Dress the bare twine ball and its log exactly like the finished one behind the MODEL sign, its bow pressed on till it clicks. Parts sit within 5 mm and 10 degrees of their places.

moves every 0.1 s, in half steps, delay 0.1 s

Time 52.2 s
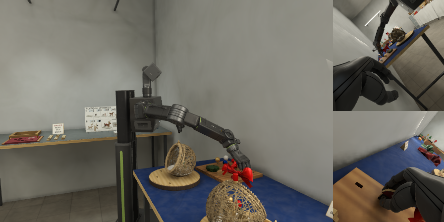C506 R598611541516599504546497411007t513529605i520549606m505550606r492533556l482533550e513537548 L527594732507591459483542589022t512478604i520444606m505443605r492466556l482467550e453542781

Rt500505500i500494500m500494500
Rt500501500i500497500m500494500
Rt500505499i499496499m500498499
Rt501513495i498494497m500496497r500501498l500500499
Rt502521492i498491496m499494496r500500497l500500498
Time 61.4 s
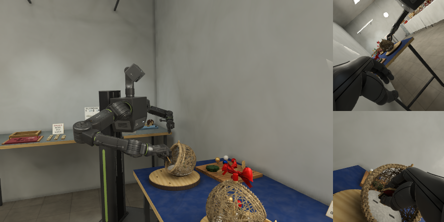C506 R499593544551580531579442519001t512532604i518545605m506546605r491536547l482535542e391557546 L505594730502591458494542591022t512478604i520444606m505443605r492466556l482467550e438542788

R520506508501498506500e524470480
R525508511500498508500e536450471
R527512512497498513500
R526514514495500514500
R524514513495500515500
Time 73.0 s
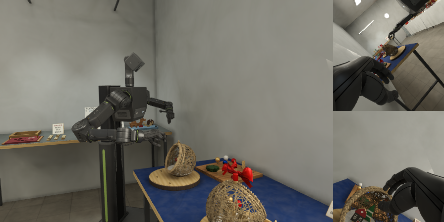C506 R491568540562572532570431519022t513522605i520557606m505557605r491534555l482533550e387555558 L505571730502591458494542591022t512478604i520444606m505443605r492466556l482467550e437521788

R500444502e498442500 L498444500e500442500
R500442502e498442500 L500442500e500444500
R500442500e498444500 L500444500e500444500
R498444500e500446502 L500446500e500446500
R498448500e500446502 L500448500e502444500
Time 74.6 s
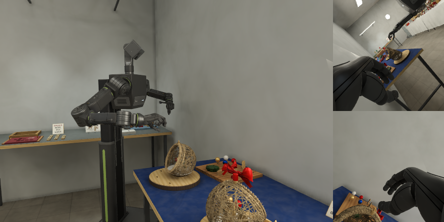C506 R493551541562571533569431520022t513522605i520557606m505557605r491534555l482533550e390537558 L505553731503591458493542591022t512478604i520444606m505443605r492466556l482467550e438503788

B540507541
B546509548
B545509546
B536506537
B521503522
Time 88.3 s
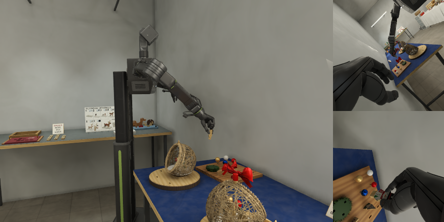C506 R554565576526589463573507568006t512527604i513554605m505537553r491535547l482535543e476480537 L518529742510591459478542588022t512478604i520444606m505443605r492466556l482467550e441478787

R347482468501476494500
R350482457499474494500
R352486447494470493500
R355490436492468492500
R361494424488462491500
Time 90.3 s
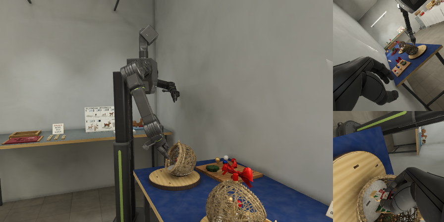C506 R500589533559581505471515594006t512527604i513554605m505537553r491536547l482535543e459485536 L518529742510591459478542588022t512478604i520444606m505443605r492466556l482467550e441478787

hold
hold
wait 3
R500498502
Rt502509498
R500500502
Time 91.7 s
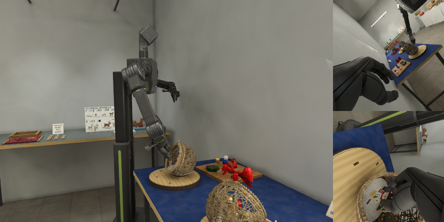C506 R502590533559581505471516594006t512527604i513554605m505537553r491536547l482535543e459486536 L518529742510591459478542588022t512478604i520444606m505443605r492466556l482467550e441478787

R527512508502502501500
R529514508506502501500
R528516506509504502500
R525514502511504502500
R523514501511506504500
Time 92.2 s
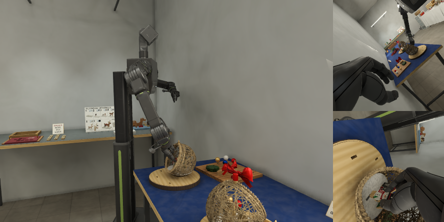C506 R507593534558581507472511595006t512527604i513554605m505537553r491536547l482535543e463490537 L518529742510591459478542588022t512478604i520444606m505443605r492466556l482467550e441478787

R516510500
R513508501507504503500
Rt503509498i501492498
hold
hold
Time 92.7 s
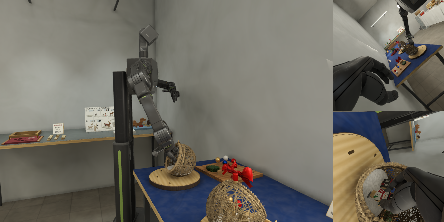C506 R510594535557582509475507596006t513527604i513554605m505537553r491536547l482535543e466494538 L518529742510591459478542588022t512478604i520444606m505443605r492466556l482467550e441478787

hold
R498498500500500498500
R496500499500496490500t500509497i501491497
R491502498501494479500
R489504496502492473500
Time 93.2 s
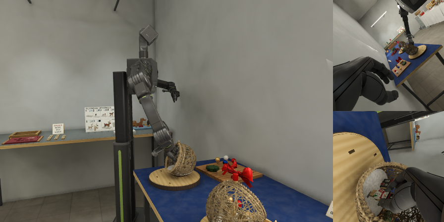C506 R509594534560579510474507596006t514527604i513554605m505537553r491536547l482535543e465495538 L518529742510591459478542588022t512478604i520444606m505443605r492466556l482467550e441478787

R489504496503492469500e502522508
R491504496501494477500
R495502497501496485500
R498504499
R499506502
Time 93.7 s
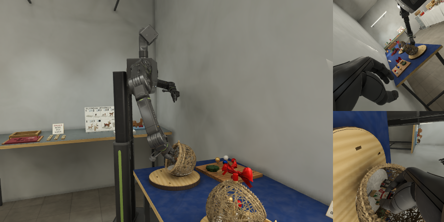C506 R508595534570570514471510595006t513527604i513554605m505537553r491536547l482535543e466498540 L518529742510591459478542588022t512478604i520444606m505443605r492466556l482467550e441478787

R498504500
hold
R496502499
R496502499499500502500
R500502502498500509500
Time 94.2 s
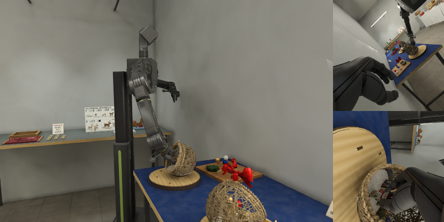C506 R508596534570570514471510595006t513527604i513554605m505537553r491536547l482535543e466499540 L518529742510591459478542588022t512478604i520444606m505443605r492466556l482467550e441478787

R505502503495500515500
R511504504492500520500
R513504503491500525500
R498500500501500496500
hold
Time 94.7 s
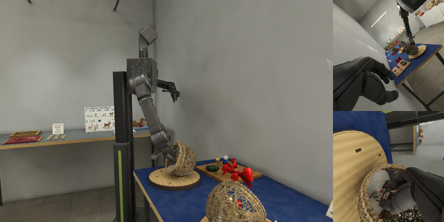C506 R509596534563577512470510595006t513527604i513553604m505537553r491536547l482535543e467497539 L518529742510591459478542588022t512478604i520444606m505443605r492466556l482467550e441478787

hold
R495500497503500493500
hold
hold
R500496502
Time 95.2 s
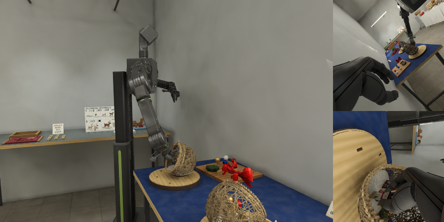C506 R508596534567573513470510595006t513527604i513554604m505537553r491536547l482535543e466498540 L518529742510591459478542588022t512478604i520444606m505443605r492466556l482467550e441478787

hold
R500494500
R498494500
R498494500t500509497
hold
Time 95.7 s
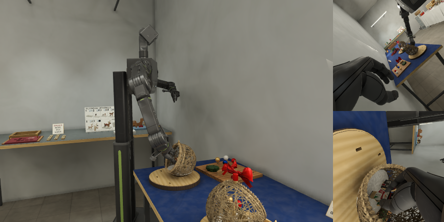C506 R508595534567573513471510595006t513527604i513554604m505537553r491536547l482535543e466497539 L518529742510591459478542588022t512478604i520444606m505443605r492466556l482467550e441478787

hold
hold
hold
R500500500506502501500
R500500498510502500500
R500502498510502500500
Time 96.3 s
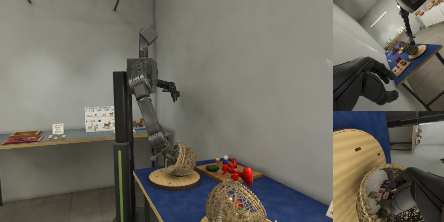C506 R508595534567572514471509595006t512527604i513554604m505537553r491536547l482535543e466498540 L518529742510591459478542588022t512478604i520444606m505443605r492466556l482467550e441478787

hold
R500504500
R500506502
R498504500
R496502501
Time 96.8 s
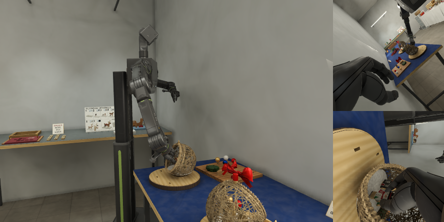C506 R508596534568572516472505596006t512527604i513554604m505537553r491536547l482535543e467501541 L518529742510591459478542588022t512478604i520444606m505443605r492466556l482467550e441478787

R496502499
R496502499499500502500
R500502500498500509500
R505502503495500515500
R509502504492500520500
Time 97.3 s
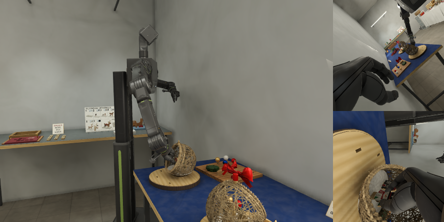C506 R508596534566573516471505596006t512527604i513554604m505537553r491536547l482535543e468500541 L518529742510591459478542588022t512478604i520444606m505443605r492466556l482467550e441478787

R514502505491500523500
R511502504492500520500
R509504502495500515500
hold
hold
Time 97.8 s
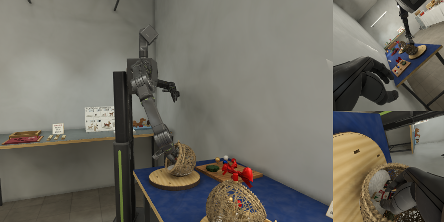C506 R510597534556582513471505595006t512527604i513554604m505537553r491536547l482535543e469498540 L518529742510591459478542588022t512478604i520444606m505443605r492466556l482467550e441478787

hold
hold
Rt501507498i501494498
Rt500502500i500498500
Rt500499500i500501500
Rt500499500i500501500
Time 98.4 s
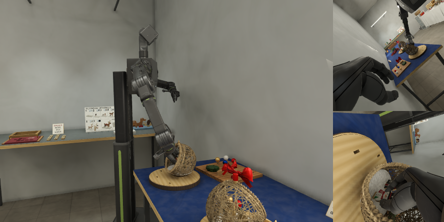C506 R510598534555583512471505595006t512527604i513554604m505537553r491536547l482535543e470498540 L518529742510591459478542588022t512478604i520444606m505443605r492466556l482467550e441478787

Rt500498500i500502500
Rt500498500
hold
Rt500496500i500501500m500499504r500498502l500500502
R499498502m500499506r500498503l500499503
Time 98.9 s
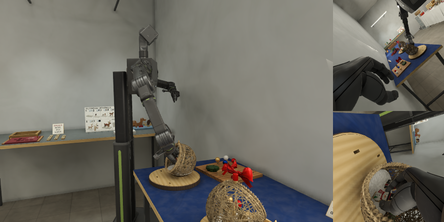C506 R510598534555583512471505595011t512524604i513557605m505537553r491536547l482535543e470498540 L518529742510591459478542588022t512478604i520444606m505443605r492466556l482467550e441478787

R496496501498500500500m500499506r500499505l500498505
R492492500496500499500i500501500m500500503r500499504
R485486497491500496500m500500502r500500502l500500502
R477480497486500495500t501499500m500500502r500500502l501500501
R466472494486500493500l501500501
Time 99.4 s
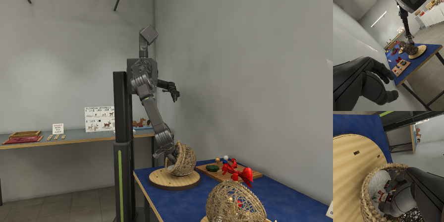C506 R509597534555583511471507595014t512521604i513558605m505536559r491534552l481533548e468496539 L518529742510591459478542588022t512478604i520444606m505443605r492466556l482467550e441478787

R455466490488500495500m500500502r500500502
R445460486r500500502l500500502
R443460485
R449466485m500501501
R460474489
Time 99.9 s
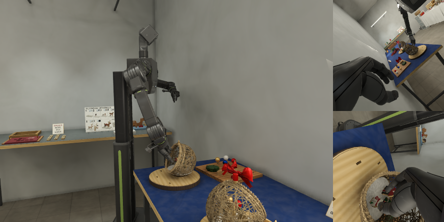C506 R500590531558581505471515595014t513520604i513558605m505536561r491534555l482533550e459485536 L518529742510591459478542588022t512478604i520444606m505443605r492466556l482467550e441478787

R476484493
hold
R496496499500500500500
R498498500
hold
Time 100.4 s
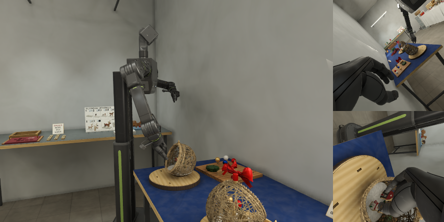C506 R496587530558581505471515595015t513520604i513558605m505537562r491534555l482533550e457483536 L518529742510591459478542588022t512478604i520444606m505443605r492466556l482467550e441478787

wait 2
Rt500497501i500505502m500500504
Rt499488502i500515502m499502517
Rt500477501i503523501m498519535
Rt500474498i506523498m498543537
Rt500481497i506516497m500543524
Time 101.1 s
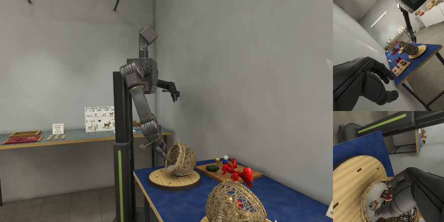C506 R496587530558581505471515595056t512499606i516582606m503554598r491534555l482533550e457483536 L518529742510591459478542588022t512478604i520444606m505443605r492466556l482467550e441478787

Rm502535508
Rt500496499m502518500
hold
R500496502t500502501i501497501m500497500
R502486508499504502500t500508501i501491501m500489500
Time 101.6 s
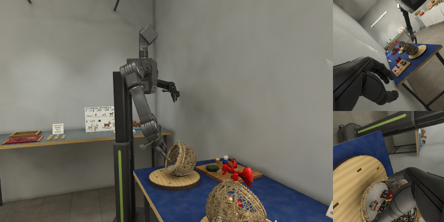C506 R496587530558581505471515595080t512490603i520588605m505589605r491534555l482533550e457483536 L518529742510591459478542588022t512478604i520444606m505443605r492466556l482467550e441478787

R506470515499512504500t500512501i500488500m500488500
R513442528498526509500t500511501i500490500m500488500
R522418540497540513500i500491499m500488500
R535398551497556515500t500504499i500488500m500488500
R542390558498566517500t500503498i500489500m500488500
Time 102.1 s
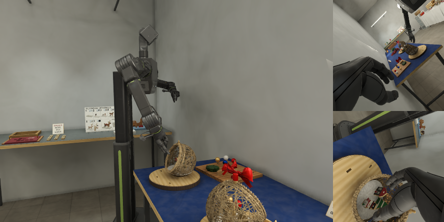C506 R498576535552585493488516598053t513504605i520570605m505569605r491534555l482533550e449471536 L518529742510591459478542588022t512478604i520444606m505443605r492466556l482467550e441478787

R551392558502574516500t500507499i500488500m500489500
R557400557504578516500t500510500i500495500m500495500
R559412552508580515500t500512500i500495500m500496500
R561424547511580512500t500511500
R562438543514580509500t500502499i500496499m500496499l501500499
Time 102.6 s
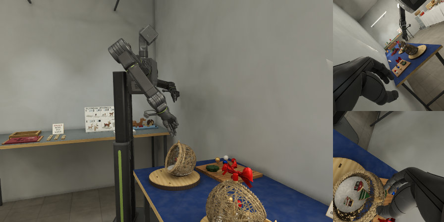C506 R508558545532590472537515592029t513517605i520559605m505558605r491534555l482533550e445454539 L518529742510591459478542588022t512478604i520444606m505443605r492466556l482467550e441478787

R563448541516580507500t500501500i500499500m500499500l501500500
R564460536517580504500t500501500
R565470532517580502500t501506500i500498500m500499500r500500499l500500499
R568482527518580500500t500502500i500501500m500501500r500499500l499500500
R567492523520580497500t500502500i500501500l500500501e556506495
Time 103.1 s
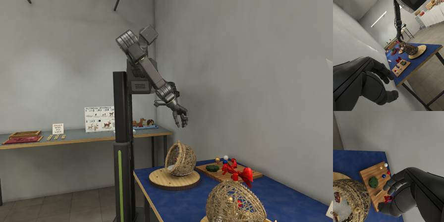C506 R520550551512594469579509561023t513521604i520556605m505556605r491534555l482533550e456446540 L518529742510591459478542588022t512478604i520444606m505443605r492466556l482467550e441478787

R568504517521580495500i500501500r500500501l500500501
R569514513523580494500l501500500
R570526508525578492500
R571534504524578490500
R569544498524576488500
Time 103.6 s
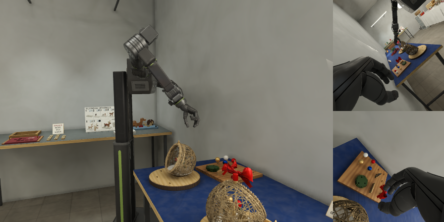C506 R534553554502598481599501512024t513521604i520558605m505558605r492534556l482533550e463456537 L518529742510591459478542588022t512478604i520444606m505443605r492466556l482467550e441478787

R566550491524576488500e436734497
R562562483524578488500e434762524
R564572483525578486500e460760555
R569586486527576485500
R573596489527574483500
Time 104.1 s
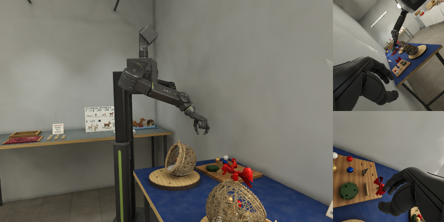C506 R547565551504600496592495460024t513521604i520558605m505558605r492534556l482533550e454500541 L518528742510591459478542588022t512478604i520444606m505443605r492466556l482467550e441478787

R576606484524574482500
R575614480522574480500
R572622475520570481500
R568626474518564481500
R558622478515552484500
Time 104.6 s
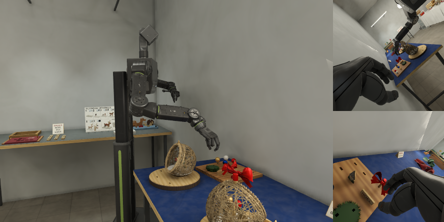C506 R561586547517598508561496421024t513521604i520558605m505558605r492534556l482533550e465528560 L518529742510591459478542588022t512478604i520444606m505443605r492466556l482467550e441478787

R548610485509538488500
R535586494506524492500
R523560501
R513534503
hold
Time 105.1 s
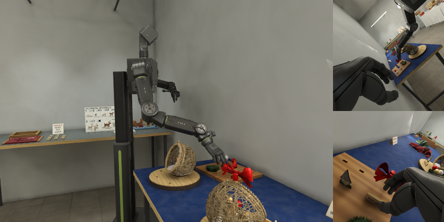C506 R568603545523597510546498411024t513521604i520558605m505558605r492534556l482533550e476535571 L518529742510591459478542588022t512478604i520444606m505443605r492466556l482467550e441478787

hold
hold
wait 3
R500498498
R499498496
hold
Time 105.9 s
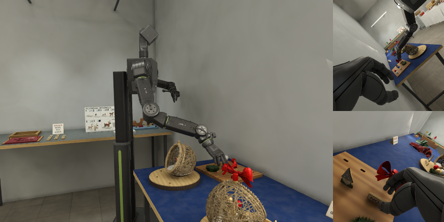C506 R569603545524597509546497411024t513521604i520558605m505558605r492534556l482533550e477536572 L518529742510591459478542588022t512478604i520444606m505443605r492466556l482467550e441478787

hold
hold
R500508500500500498500
R504518499
R506530501
R508536500
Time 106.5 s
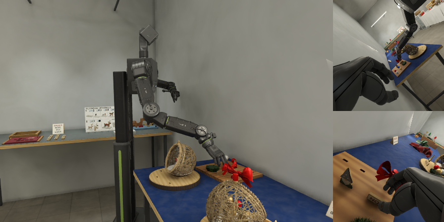C506 R569605544524597509546497411024t513521604i520558605m505558605r492534556l482533550e478536573 L518529742510591459478542588022t512478604i520444606m505443605r492466556l482467550e441478787

R507532503
R506524501
R502514501
hold
hold
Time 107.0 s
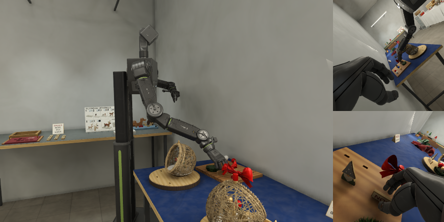C506 R571610545524597509546497411024t513521604i520558605m505558605r492534556l482533550e482536575 L518529742510591459478542588022t512478604i520444606m505443605r492466556l482467550e441478787

hold
hold
Rt500505500i500496500m500495500
hold
Ri500495500m500495500
Rt500504500i500495500m500495500
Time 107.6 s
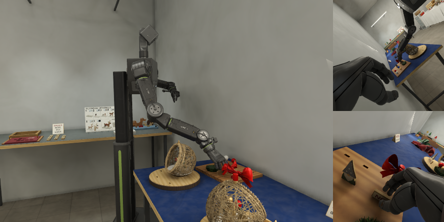C506 R571610545524597509546497411015t513526604i520554605m505553605r492534556l482533550e482536576 L518529742510591459478542588022t512478604i520444606m505443605r492466556l482467550e441478787

Rt500504500i500495500m500495500
Rt500504500i500495500m500495500
Rt500504500i500495500m500495500
Rt500504500i500495500m500495500
Rt499501500i500495500m500495500
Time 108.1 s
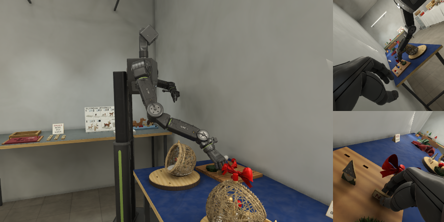C506 R571610545524597509546497411004t513530605i520547606m505546606r492534556l482533550e482536576 L518529742510591459478542588022t512478604i520444606m505443605r492466556l482467550e441478787

Rt500504499i499498499m500498499
Rt501512496i499496498m500496497r500500498l500500498
Rt502519493i498494497m499494496
Rt502519492i498493496m499492495r500500497
R498496499i498491496m499491495l501500498
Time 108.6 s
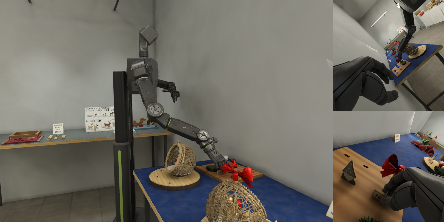C506 R571610545524597509546497411001t513532604i520546605m505545605r492534554l482533549e482536576 L518529742510591459478542588022t512478604i520444606m505443605r492466556l482467550e441478787

R498492499r500500498
R498484499r500500498l501500498
R498478499r500500498l500500498e489496486
R498470500e486494483
R498468500500500498500r500500498l500500498e486494483
